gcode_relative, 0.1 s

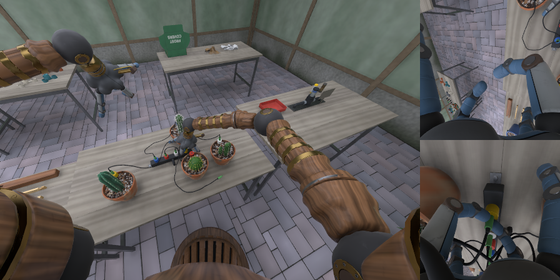R 694 201 60, 8 23 -97, -94 34 0, 8, tips 0 -13 161, 116 0 177, -3 14 162, -125 0 174. L 700 448 518, 56 18 -81, -29 -87 -39, 25, tips 0 22 163, 144 0 159, 0 -23 163, -140 0 163. Base. Camera 114 7 887, 63 2 -77, 3 -100 0

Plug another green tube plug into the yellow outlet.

T1 G91 G1 X-0.1 Y-1.4 Z0.1 A0.0 B0.0 C0.0 S0.0
T1 M100 (thumb) 0.0 -4.4 3.8
T1 M100 (index) 4.6 0.0 -1.7
T1 M100 (middle) 0.1 5.3 7.3
T2 G91 G1 X0.0 Y0.0 Z0.0 A0.0 B0.0 C0.0 S25.7
